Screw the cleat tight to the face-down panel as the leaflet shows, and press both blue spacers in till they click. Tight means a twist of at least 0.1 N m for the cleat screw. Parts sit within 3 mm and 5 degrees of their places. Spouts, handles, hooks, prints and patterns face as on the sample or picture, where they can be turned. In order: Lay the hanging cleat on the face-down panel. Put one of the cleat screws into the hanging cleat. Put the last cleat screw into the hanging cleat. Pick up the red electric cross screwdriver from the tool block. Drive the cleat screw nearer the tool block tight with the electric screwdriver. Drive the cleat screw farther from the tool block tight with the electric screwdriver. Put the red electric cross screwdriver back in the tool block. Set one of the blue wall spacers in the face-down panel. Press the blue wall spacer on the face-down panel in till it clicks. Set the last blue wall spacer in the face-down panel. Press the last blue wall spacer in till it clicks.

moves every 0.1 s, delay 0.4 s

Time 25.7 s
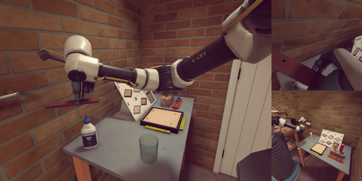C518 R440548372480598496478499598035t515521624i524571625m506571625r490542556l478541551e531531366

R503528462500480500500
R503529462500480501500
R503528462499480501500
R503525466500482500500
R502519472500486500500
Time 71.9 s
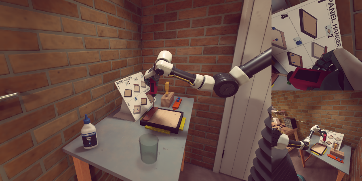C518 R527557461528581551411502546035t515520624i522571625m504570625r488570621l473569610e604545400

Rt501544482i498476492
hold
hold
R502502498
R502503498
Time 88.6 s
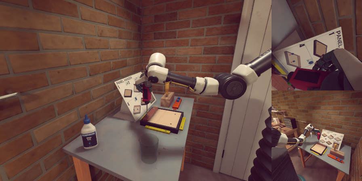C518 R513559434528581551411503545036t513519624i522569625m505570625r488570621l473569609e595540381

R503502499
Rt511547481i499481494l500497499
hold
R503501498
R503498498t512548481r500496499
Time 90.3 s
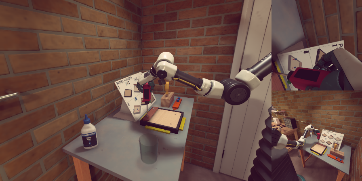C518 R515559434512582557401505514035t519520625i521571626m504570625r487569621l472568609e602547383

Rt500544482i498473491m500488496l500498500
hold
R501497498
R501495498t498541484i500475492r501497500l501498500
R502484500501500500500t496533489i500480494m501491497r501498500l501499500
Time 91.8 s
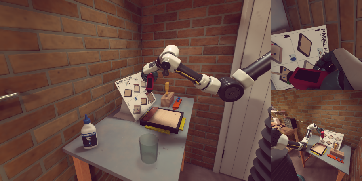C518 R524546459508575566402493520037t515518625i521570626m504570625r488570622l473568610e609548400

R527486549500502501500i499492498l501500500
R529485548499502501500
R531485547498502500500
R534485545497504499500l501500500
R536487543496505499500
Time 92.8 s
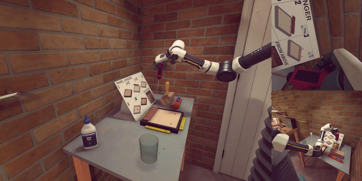C518 R552537509513577562405492529037t514518625i521570626m504570625r488570622l474570609e635531441

R517522503497505495500
R507513500499502498500
R502503498
hold
hold
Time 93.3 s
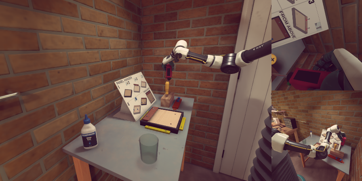C518 R569547518531581550410507544037t514518625i521570626m504570625r488570622l473570609e643526446

hold
R500499499501500501500
R500502498502500502500
R500504498502500503500
R501504498503500503500
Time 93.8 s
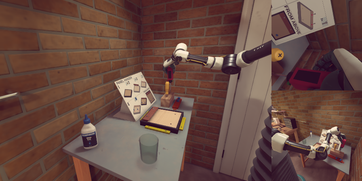C518 R569548518531581549411507544037t514518625i521570626m504570625r488570622l473570609e643527446

R501505499t500517497
R501509498
R501513498
R500516498
R500520498
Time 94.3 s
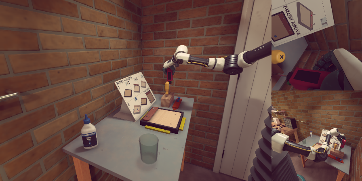C518 R569551518528581552410502544037t514518625i521570626m504570625r488570622l473570609e646528446

R501522498
R501522498
R501518498
R501510498
hold
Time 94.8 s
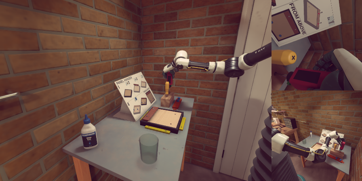C518 R569561518528581552410502545037t515518625i521570626m504570625r488570622l473570609e646532443

hold
hold
R501497499t500509499i500496499m500498499r500499500
Rt500499500i500499500m500499500r500499500
Rt500498500i500502500m500502500r500502500l500502500
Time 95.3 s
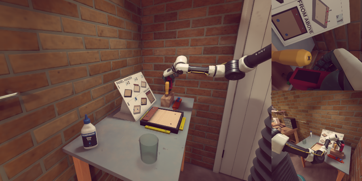C518 R569567518528581552410502545038t515518625i521571626m504571625r488570622l473570609e645535441

R500497498t500496500i500504500m500504500r500505500l500505500
Rt500492499i500511500m500511500r500512500l500513500
Rt500494499i500510500m500510500r500511500l500511500
Rt500497500
Rt500501500l500504500
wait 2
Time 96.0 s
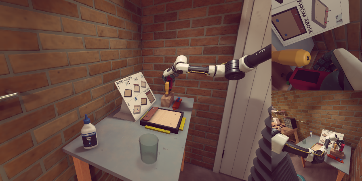C518 R569567518528581552410502544055t515510624i521580626m504580625r488581622l472581609e645535441

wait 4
R499492495
R495482488
R490469481
R486459474
R493457479501503500500
R509463493504508501500
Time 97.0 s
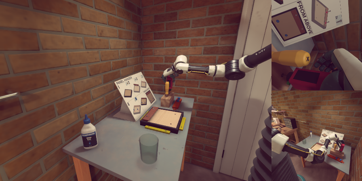C518 R568564517528581552410502544057t515511624i521583626m504582625r488583622l472585609e645534441

R525473511506513502500
R536483523507516503500
R540491527506518505500
R539497526504518506500
R534503521501518508500
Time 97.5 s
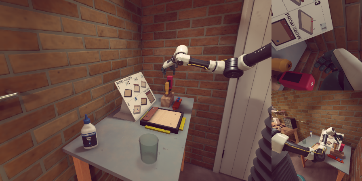C518 R569547512532579553415499553057t515511624i521583626m504582625r488583622l472585609e646530444

R530510517499517509500
R526516514496517510500
R522520511494516510500
R519524507493515511500
R516526504493515512500
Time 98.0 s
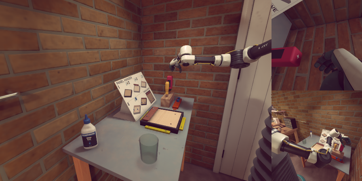C518 R587548524538580546436487576057t515511624i521583626m504582625r488583622l472585609e659518452

R513527502493514512500
R511530499493514512500
R507532496493513512500
R503534493493513513500
R499536490493513514500
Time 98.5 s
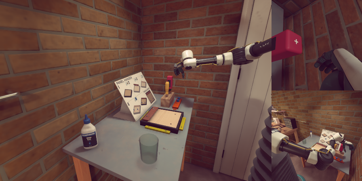C518 R596562528529593524463488592057t515511624i521583626m504582625r488583622l472585609e661516452

R495538487493512514500
R492539485493511513500
R490541485494509512500
R492539488495507510500
R495534492
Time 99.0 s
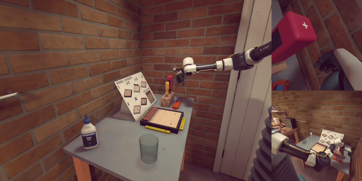C518 R596580524513599508485494599057t515511624i521583626m504582625r488583622l472585609e660526448

R498521496500502502500
R500509497
hold
R501498499
hold
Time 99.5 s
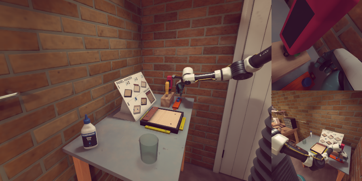C518 R592598519500600500495500600057t515511624i521583626m504582625r488583622l472585609e654537441

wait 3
R500503499t500512500i500489500m500488500r500488500l500489500
R500509499t500513500l500488500
R500513499t500512500i500488500m500488500r500488500l500490500
R500512499t500503499i500497499m500499499l500494500
R499507499500499500500t501507498i500495499m500498499
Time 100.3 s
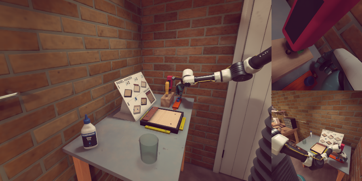C518 R592599519500600500496500600056t515511624i521582626m504582625r488583622l472585609e654538440

Rt500500499i500498500m500499500
R500498499500500500500t500505500i500495500m500497500
Rt500508499i500494499m500496500
Rt500499501i500499500m500499500
Rt500500501i500497500m500496500r500494500l500495500
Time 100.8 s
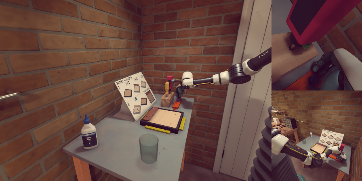C518 R592605520500600500495500600028t515526623i521569625m504570625r488569622l472571610e650540438

Rt500495501m500490500r500489500l500489500
Ri500496500r500494500l500494500
Rt500498500i500496500m500495500r500494499l500494500
Rm500501500
Ri500496500
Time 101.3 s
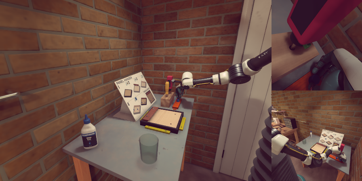C518 R592604520500600500495500600021t515528624i521564625m504565625r488565622l472567610e650540438

Rt500505500i500500499m500498500r500496500l500496500
Rt500509498i500498499m501496499r500497500
Rt500507498i500499499
Rt500507498i500497499
Rt500507498i500496499m500496498
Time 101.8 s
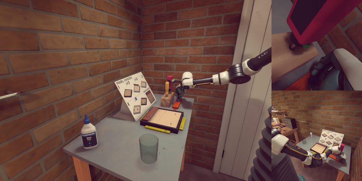C518 R592604520500600500495500600018t515526624i521559625m504559625r488557621l472559610e650540438

R500498498
Rt500509498i500495499m500494498r500499500l500499500
hold
Rt500509498r500499500
Rt500510498i499495498
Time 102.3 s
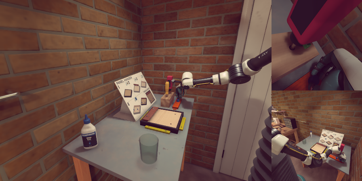C518 R592604520500600500495500600015t516529624i521559625m504559625r488555621l472556610e650540438

hold
hold
R500498498
hold
Ri500494498m500494497
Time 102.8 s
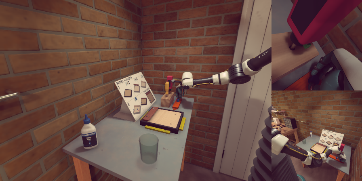C518 R592604520500600500495500600014t516529624i521558625m504559626r488553621l472555610e650540438

Rt500511497
hold
R500496498m501494498
R500487498
R500475497
R499463490t500512497m500493497
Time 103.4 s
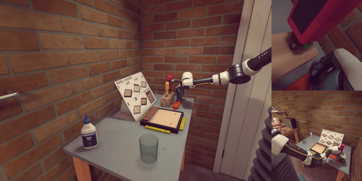C518 R592605520500600500495500600014t516529624i521558625m503558625r488553621l472555610e650540438

R498458480
R495470463
R493486449
R490497441
R488498441
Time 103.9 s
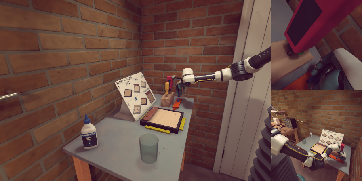C518 R591592516500600500495500600014t516530624i521558625m503558626r488553621l472555610e659534443

R485499441
R481499443
R476499444
R472499447
R468499449
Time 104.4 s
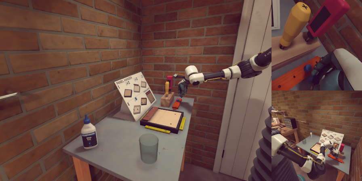C518 R587589489500600500495500600014t516530624i521558625m503558626r488553621l472555610e667536440

R465499451
R464499452
R465500455
R474506465
R483512478
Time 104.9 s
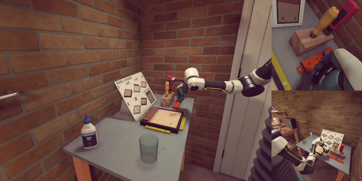C518 R574589463500600500495500600014t516530624i521558625m503558626r488553621l472555610e652558417

R493511490
Rm501492496
hold
hold
hold
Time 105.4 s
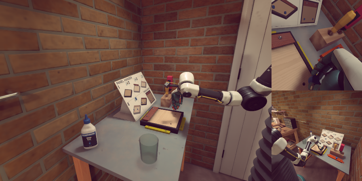C518 R562593448500600500495500600014t516530624i521558625m503558626r488553621l472555610e638563399

hold
hold
R501499501
hold
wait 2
R500506498
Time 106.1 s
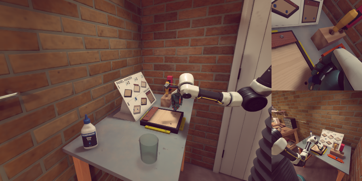C518 R562593448500600500495500600014t516529624i521558625m503558625r488553621l472555610e639563399

R500513498499500500500
R500515498
R500512499
R501510499
R500507499
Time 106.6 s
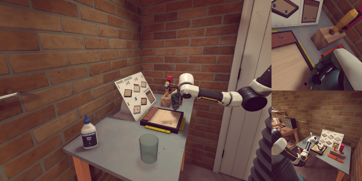C518 R562596448500600499495501600014t516529624i521558625m503558625r488553621l472555610e639564399

R500504499
hold
hold
hold
Rt499506498i500497499m501496498
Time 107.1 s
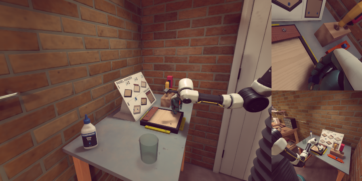C518 R562601448500600499495501600014t516529624i521558625m503558625r488553621l472555610e640564398

Rt500499500i500499500m500499500
Rt500498500i500502500m500502500r500502500l500502500
Rt500496500i500505500m500504500r500505500l500505500
Rt500495500i500508500m500510499r500509500l500510500
Rt500497500i500507501m500509500r500513500l500512500
Rt500501500m500506500l500510500
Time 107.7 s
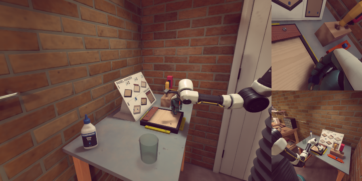C518 R562602448500600499495501600017t515527624i521559625m503559626r488554621l472556610e640564398

Rt500502500i500502500
R501498499m501500500
R501497499i500501500
R501491500
R500483503
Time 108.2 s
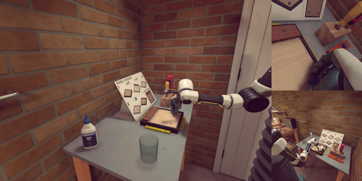C518 R562602448500600499495501600028t515525624i521567625m503569625r488568621l472570610e640564398

R501483508
R502494514
R502504513499500500500
R501508508
R500510501
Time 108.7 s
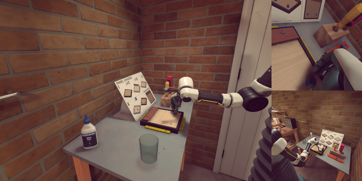C518 R562597449500600499495501600028t515525624i521568625m504569625r488568621l472570610e639563400

R501511498
R501513498
hold
hold
R502504499t501499501
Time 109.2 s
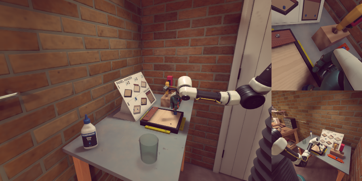C518 R562599453499600498495502600028t514525624i521568625m504569625r488568621l472570610e640562403

R502493499t502504500i500497500m500499500
R502478500t501508499i500494499m500497500
R502464504t500500501i499500500m500499500
R510468519t499497501i500502500
R519481536501500500500
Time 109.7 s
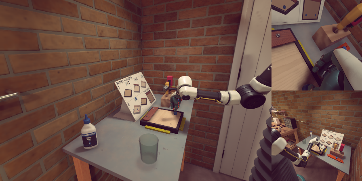C518 R563599453500600497495503600027t515526624i521568625m504569625r488568621l472570610e640562404

R524494548
R525499553501500500500i500501500
R525502553
R524502552
R524501551501500500500
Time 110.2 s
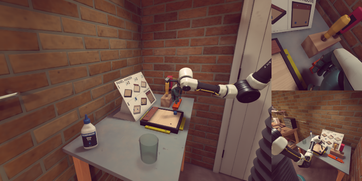C518 R568588466500600498495502600026t515526625i521567625m504567625r488568621l472570610e646556418

R524502551
R523506549
R521510544
R514516529
R507520514
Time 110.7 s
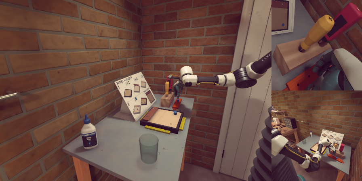C518 R580590494500600499495501600027t515526625i521568625m504567625r488568621l472570610e656542436

R502515503501500500500
R500505499
hold
hold
hold
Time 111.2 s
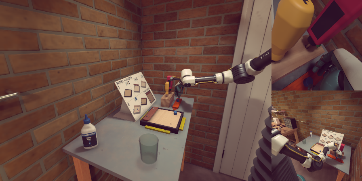C518 R586598507500600499495501600027t515526625i521568625m504567625r488568621l472570610e655541437

R500505499
R500511499
R500514499
R500512499501500500500
R500507499
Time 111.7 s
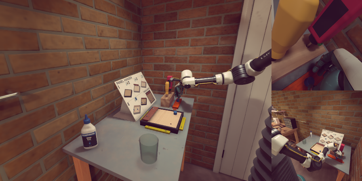C518 R586599507500600500495500600027t515526625i521568625m504567625r488568621l472570610e654541437

hold
hold
hold
Rt500507500i500489500m500489500r500489500l500489500
hold
